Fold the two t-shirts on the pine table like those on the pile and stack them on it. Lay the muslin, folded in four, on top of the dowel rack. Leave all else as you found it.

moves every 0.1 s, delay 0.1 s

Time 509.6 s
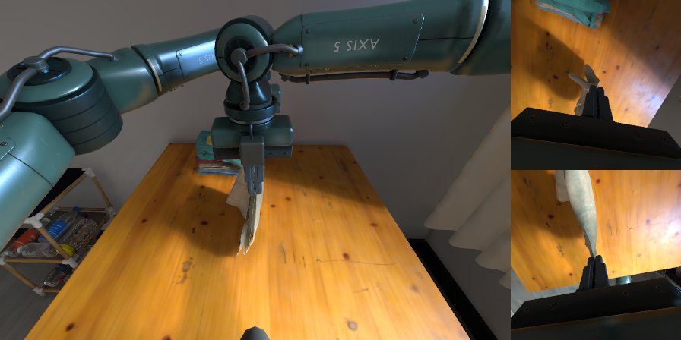C536 R499562323504600504600496502002e569502302 L498562370505599509600495502002e446520310 E500536

R510495497501488497500 L490495494500488498500
R510495497501488497500 L490495494501488497500
R510495497500488497500 L491494494501488497500
R510495498500488497500 L491494494500488497500
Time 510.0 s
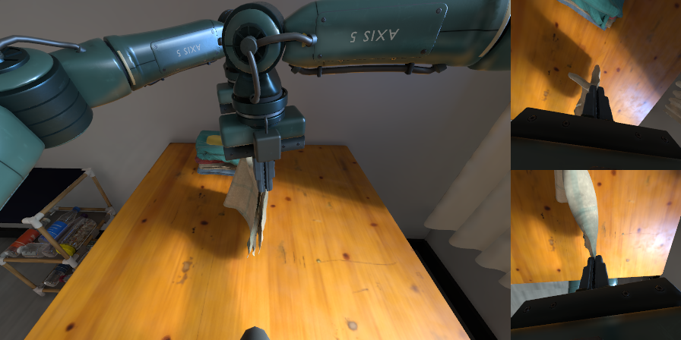C536 R503559322508600506598491520002e572501301 L494559367507599511598491520002e438517309 E500536

R510495498501488497500 L491496494500488497500
R510496499501488497500 L490497493500488498500
R510497500501488497500 L491497492501488498500
R509498500501488497500 L492497492501488498500
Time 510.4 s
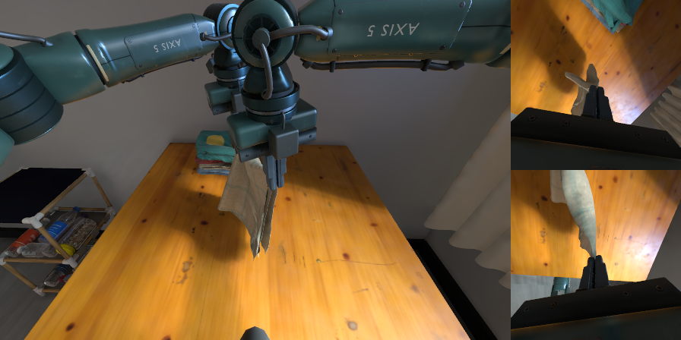C536 R508557321511599508592487537002e575501300 L490557364509599513592487537002e431516308 E500536

R509498500501487497500 L491498491501488498500e483494494
R509498501502488497500 L491499490501487498500e483493493
R508498501502488498500 L492498491502487497500
R508498501501488498500 L491498491502488498500
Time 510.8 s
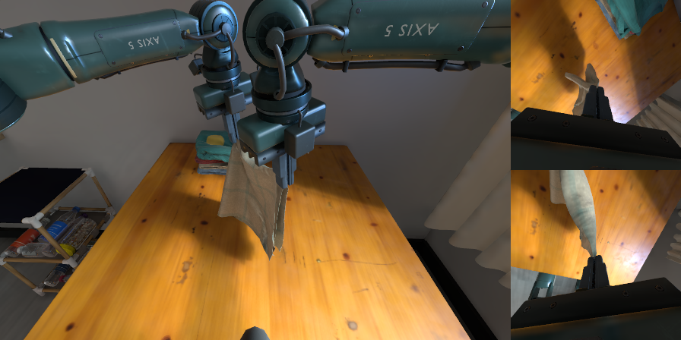C536 R511556321513598513583482553002e577501299 L486556360509598517583483553002e423513305 E500536

R509499502501488498500 L491499491501488498500
R508499502501488498500 L492499490501488498500
R507499503502488498500 L493499490501488498500
R506499504502488498500e507499496 L493499490502488498500
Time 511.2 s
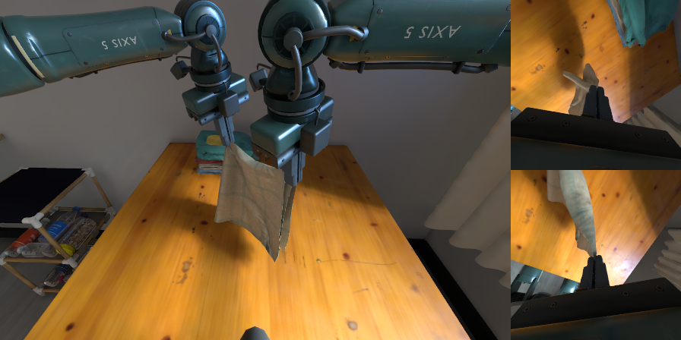C536 R515556322513598517571479567001e581502298 L483556356509597521571479567002e417512303 E500536

R506500505502487498500 L493499490502488499500
R506499506502487498500 L494499489502488499500
R506499506502488499500 L494499489501487499500
R506500505502488499500 L494499489501487499500
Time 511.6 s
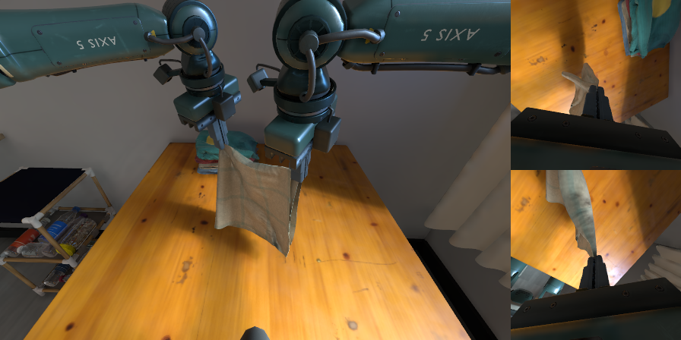C536 R518555324512597522557475578001e584502297 L480555351507597525558475578002e412510300 E500536

R506500505502488499500 L493499489502488499500
R506499505502489499500 L494500490502489499500
R504499503501493499500 L496500494501493499500
hold
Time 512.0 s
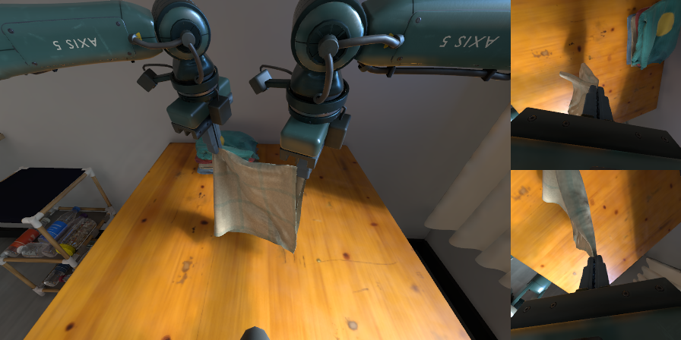C536 R520555326509596526543472586001e588504296 L478555347505596528543472586002e408508297 E500536

hold
hold
hold
hold
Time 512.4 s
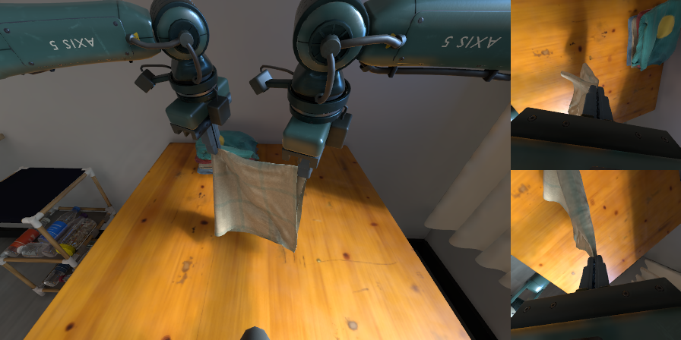C536 R520555326509596526542472586001e589504296 L477555347505596528542472586002e408508297 E500536

hold
hold
hold
hold
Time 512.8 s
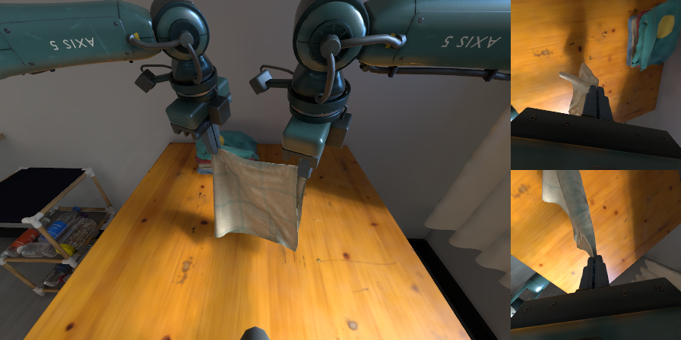C536 R520555326509596526542472586001e589504296 L477555347505596528542472586002e408508297 E500536

hold
hold
hold
hold
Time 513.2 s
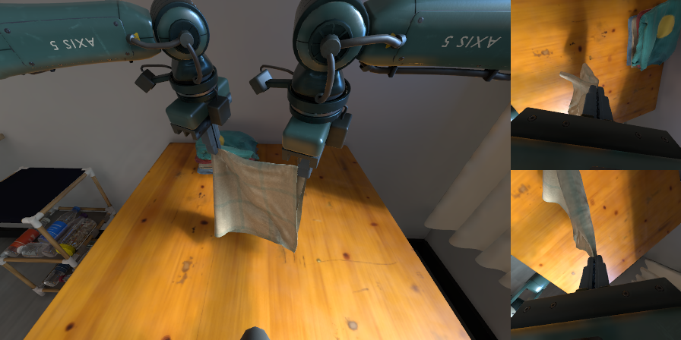C536 R520555326509596526542472586001e589504296 L477555347505596528542472586002e408508297 E500536

hold
hold
hold
hold
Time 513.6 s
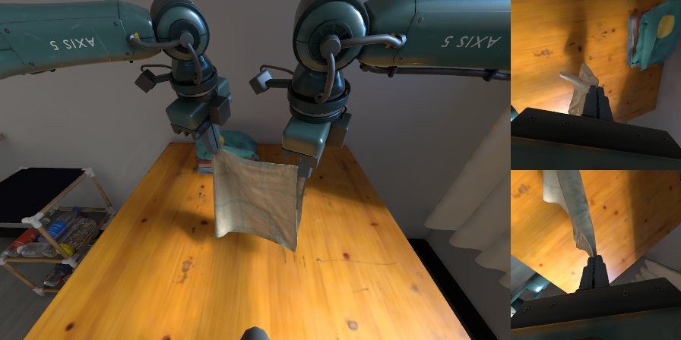C536 R520555326509596526542472586001e589504296 L477555347505596528542472586002e408508297 E500536

hold
hold
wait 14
B500501500
B498504500
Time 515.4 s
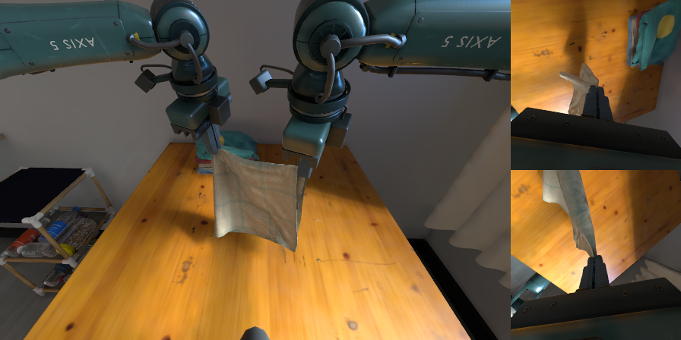C536 R520555326509596526542472586001e589504296 L477555347505596528542472586002e408508297 E500536

B497509499
R499499499 B495514499
B494517499
B492521498
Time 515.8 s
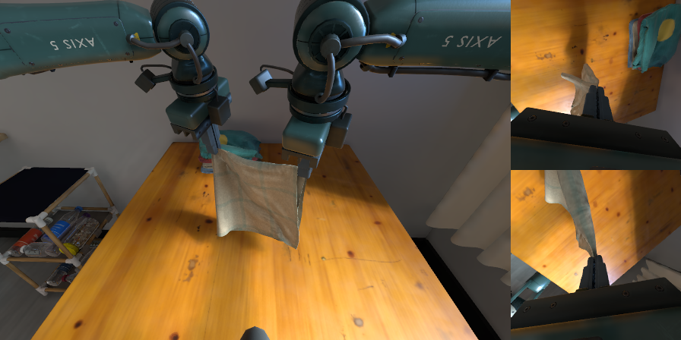C536 R520555326509596526542472586001e589504296 L477555347505596528542473586002e409508297 E500536

B491525498
B490528498
B489530498
B488533497
